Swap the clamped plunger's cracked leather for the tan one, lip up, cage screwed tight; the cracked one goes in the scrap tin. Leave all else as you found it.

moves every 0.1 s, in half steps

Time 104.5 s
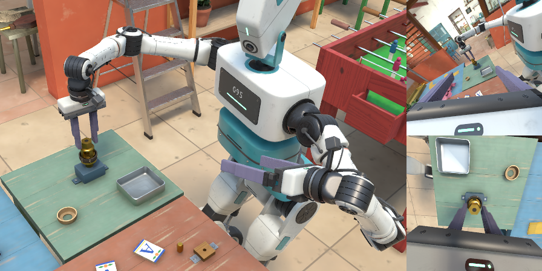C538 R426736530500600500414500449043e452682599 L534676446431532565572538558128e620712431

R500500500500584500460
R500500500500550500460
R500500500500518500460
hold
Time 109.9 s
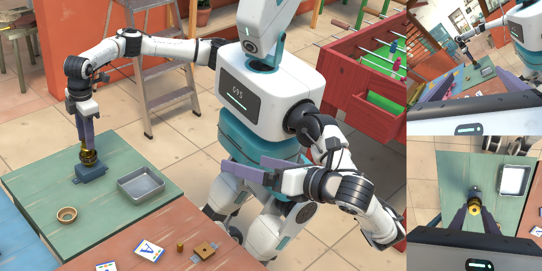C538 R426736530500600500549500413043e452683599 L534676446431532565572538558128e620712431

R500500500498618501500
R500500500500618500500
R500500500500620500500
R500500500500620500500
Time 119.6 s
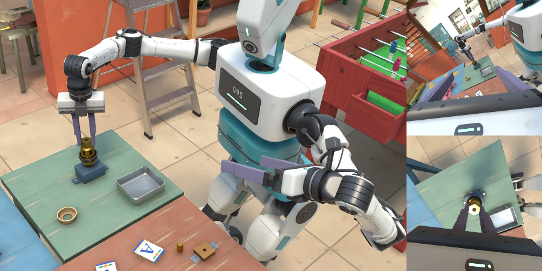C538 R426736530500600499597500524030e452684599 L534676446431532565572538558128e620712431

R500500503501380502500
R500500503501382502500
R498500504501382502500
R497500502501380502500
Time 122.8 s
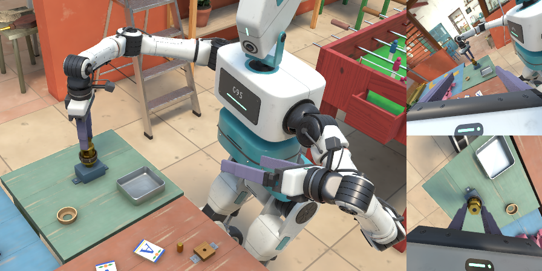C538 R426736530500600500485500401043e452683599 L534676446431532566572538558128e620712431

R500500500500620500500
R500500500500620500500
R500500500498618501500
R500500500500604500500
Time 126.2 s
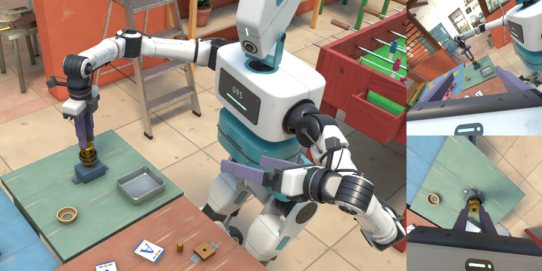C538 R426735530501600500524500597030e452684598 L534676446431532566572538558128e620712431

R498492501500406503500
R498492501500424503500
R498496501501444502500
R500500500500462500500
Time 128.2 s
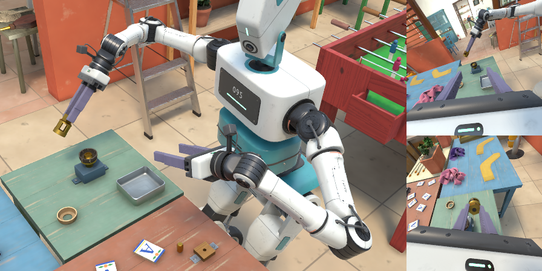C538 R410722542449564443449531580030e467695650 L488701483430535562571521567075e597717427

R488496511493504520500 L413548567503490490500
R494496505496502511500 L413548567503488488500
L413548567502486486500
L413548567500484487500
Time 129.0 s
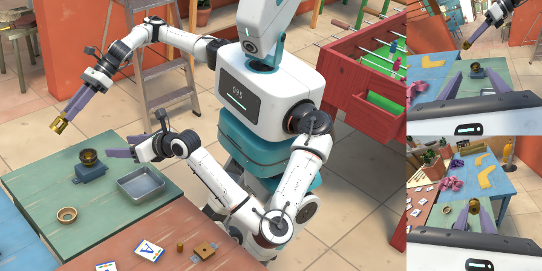C538 R408722543442557442447529580030e469696653 L451722512428548550559506580075e554723440

L426546551500484487500
R500498500 L434544545499486488500
L440542541498488491500
L448538534500490493500
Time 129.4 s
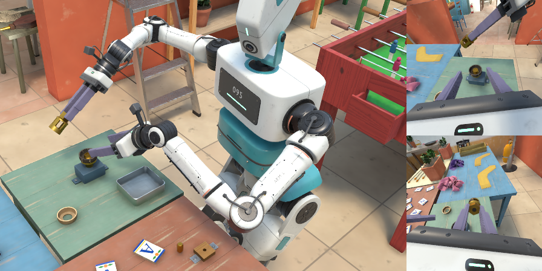C538 R408722543442557442447529580030e469696653 L436732523428555542552502585075e540724452

L455536530501490494500
L463534524
L469534519499496498500
L475532514499498498500
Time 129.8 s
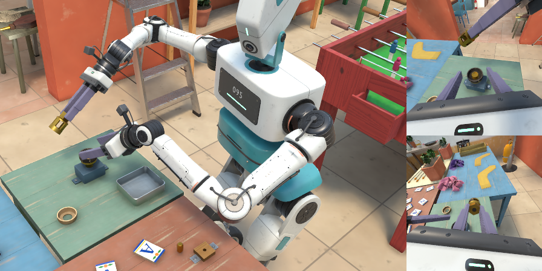C538 R408722543442557442447529580030e469696653 L428740529428557539548500588075e534725460

L480530513
L482526509
L485522507500500500474
L492514503
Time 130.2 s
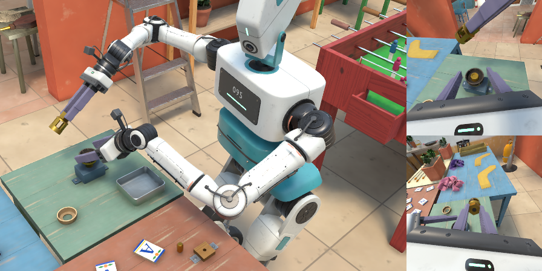C538 R408722543442557442447529580030e469696653 L424746531428558539548500588075e532727464

L498504501
hold
hold
hold
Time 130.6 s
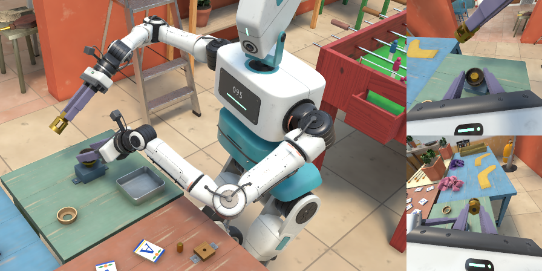C538 R408722543442557442447529580030e469696653 L423746531428558539548500588054e532727464

hold
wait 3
L501498502
R503498500
hold
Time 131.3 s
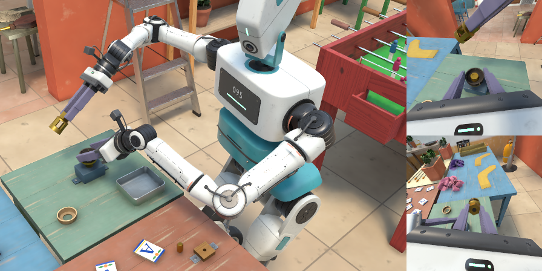C538 R408722543442557442447529580030e469696654 L424746531428558539548500588055e532727464

hold
hold
L500486500
L502470499
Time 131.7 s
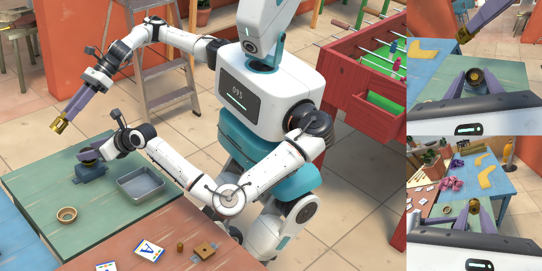C538 R408722543442557442447529580030e469696654 L423744531428557539548500588056e532727464

L508460497
L518462494
R500498500 L542480483500504500500
L568502473500506500500
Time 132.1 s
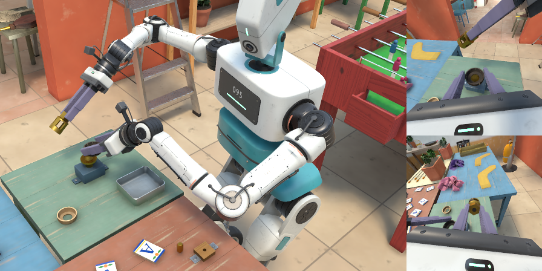C538 R408722544442557441447529580030e469696654 L430738529429558540549501587056e533724460

L584522468500508500500
L590530466502508499500
L592534465502510499500
L592534465500510500500
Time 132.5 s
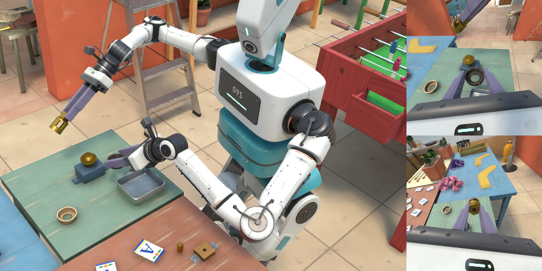C538 R408722543442557441447529580030e469696654 L449744521431557544554500584056e549731448

L586534467500508500500
L577534472502508499500
L557532479500506497500
L537526486499504498500
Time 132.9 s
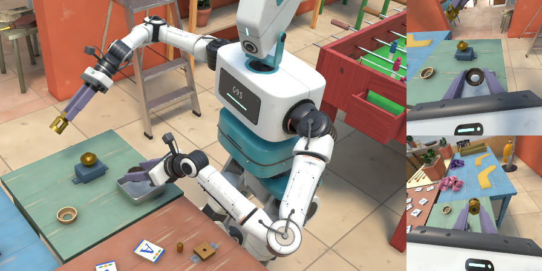C538 R408722543442557442447529580030e469696654 L464751516433557547558500582056e565734440

L518518494
hold
L500502500
L500500500
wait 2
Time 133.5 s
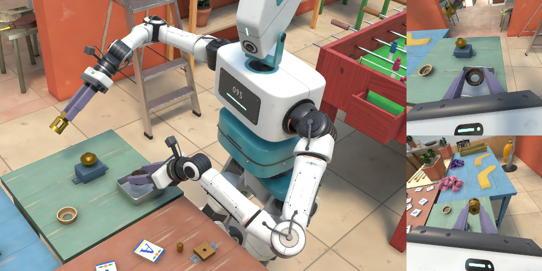C538 R408722543442557442447529580030e469696654 L465753515434558548558500581056e568734439

L500510500
L500522500501500502500
L500530500
L500532500
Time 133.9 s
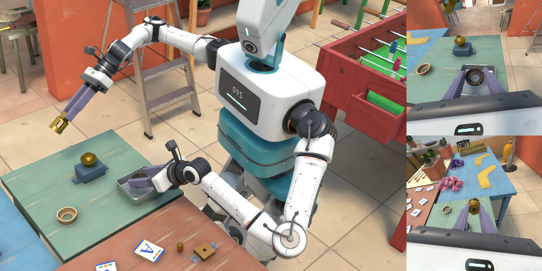C538 R408722543442557442447529580030e469696654 L465757515433557548558500581056e569736440

L500532500
L500528500
L500518500
L500508500500500500510
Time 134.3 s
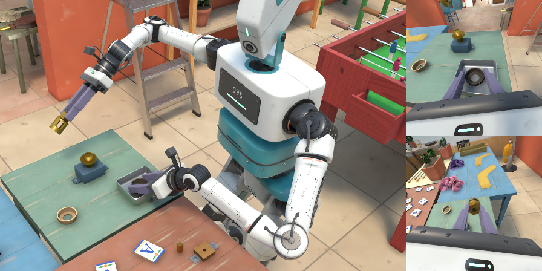C538 R408722543442557442447529580030e469696654 L465763515433557548558500581056e571738441

L500502500500500500508
hold
hold
hold
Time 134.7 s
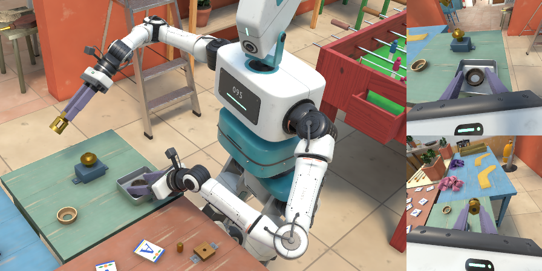C538 R408722543442557442447529580030e469696654 L465763515433557548558500581064e571738441

hold
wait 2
L500486500
L500470500500500497511
L499458498
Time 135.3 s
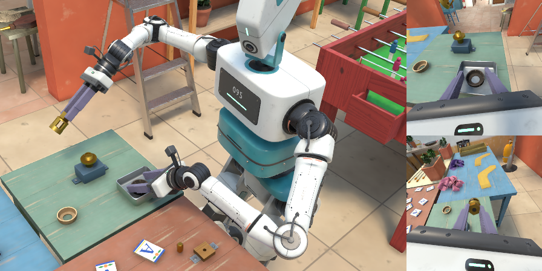C538 R408722543442557442447529580030e469696654 L465760515434557548558500581064e570737440

L490454493500498500500
L467462480501492502500
L440474465502488503500
L421490452501484504500
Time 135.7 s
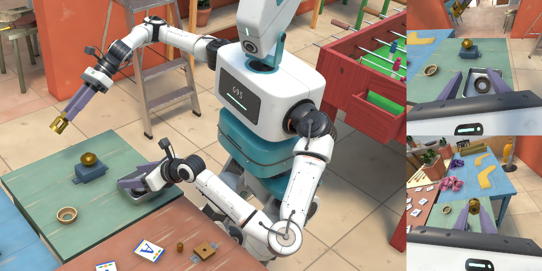C538 R408722543442557442447529580030e469696654 L458752511431557545554499584075e565734440

L412500444501480504500
L407506440501478504500
L404506437502478506500
L404508437502478506500
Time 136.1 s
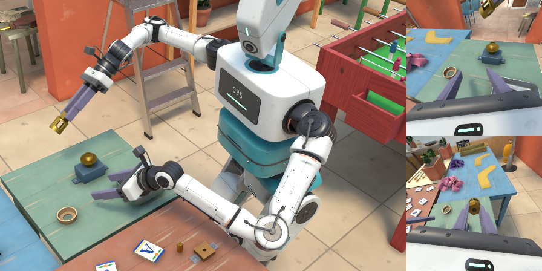C538 R408722543442557442447529580030e469696654 L438753498423554535541500591075e556734445

L405510439501478504500
L413510446501480504500
L424512450501482504500
L442514461501486504500
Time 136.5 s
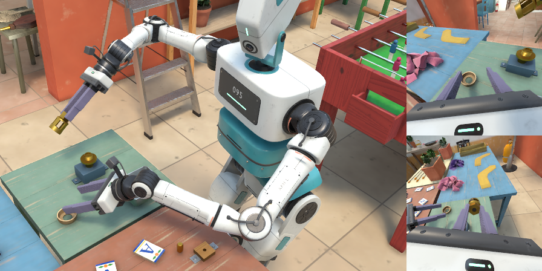C538 R408722543442557442447529580030e469696654 L419755487418551524528499596075e547733451

L462514474500490503500
L482510486498494501500
L494506495498496501500
hold
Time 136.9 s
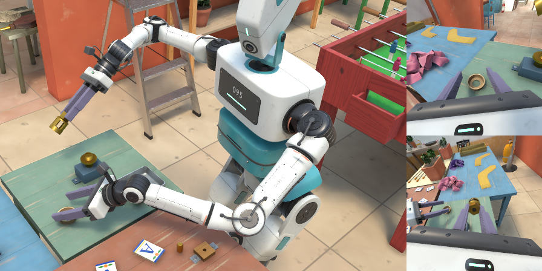C538 R408722543442557442447529580030e469696654 L414757483416550520523500597075e544733454

hold
hold
L503508500
L504516499
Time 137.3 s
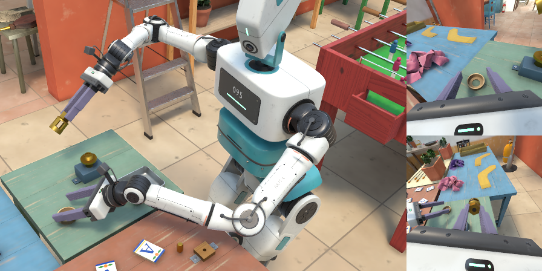C538 R408722543442557442447529580030e469696654 L414758483416550520523500597075e544733454

L504524499
L503526500
L501524502
L501520502
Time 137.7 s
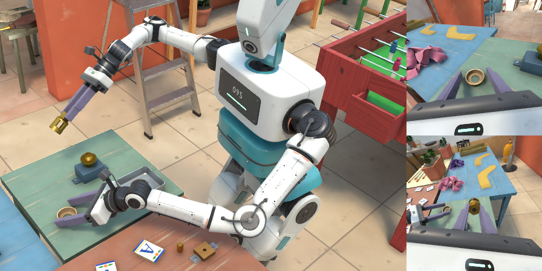C538 R408722543442557442447529580030e469696654 L415764483416550520523500597075e545735455

hold
L500502500
hold
L500500500500500500476
L500500500
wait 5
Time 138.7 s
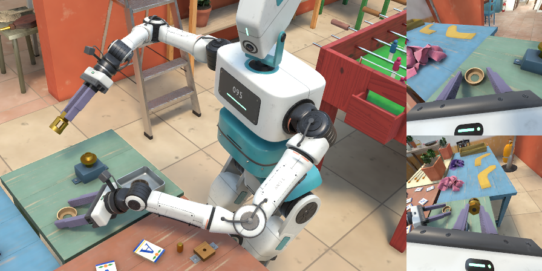C538 R408722543442557442447529580030e469696654 L415765483416550520523500597075e545736455

hold
hold
hold
hold
hold
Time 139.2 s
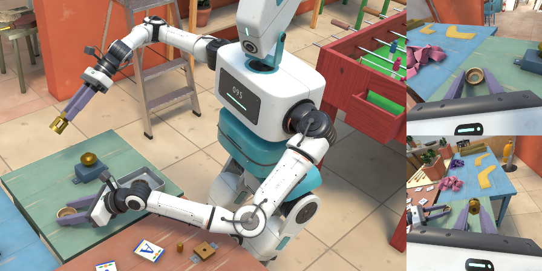C538 R408722543442557442447529580030e469696654 L415764483416550520523500597054e545736455

L500486500
L501470504
L503454518500502500500
L507450535500504500500
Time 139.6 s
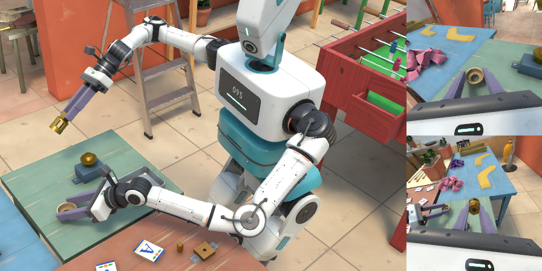C538 R408722543442557442447529580030e469696654 L415759485416550520523500597054e545734455

L510450553500504500500
L513454570500506500500e488492507
L517458588500508500500e484494512
L518462597500508500500e480498520
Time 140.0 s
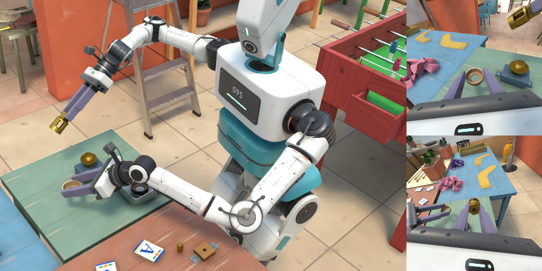C538 R408722543442557442447529580030e469696654 L418749499417550524528500596054e542733456

L518464599500508500500e478500527
L517464598500508500500e476498531
L519470594500508500500e476498531
L517478585500506500500
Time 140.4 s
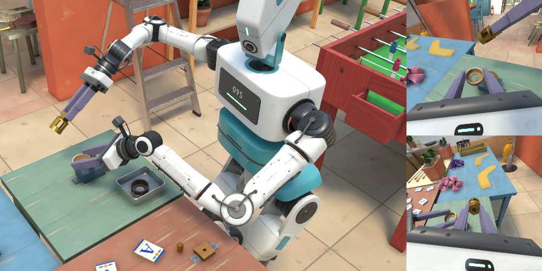C538 R408722543442557442447529580030e469696654 L422741521418550529533500594054e536732463

L513492563500506500500
L507502542
L504508522
hold
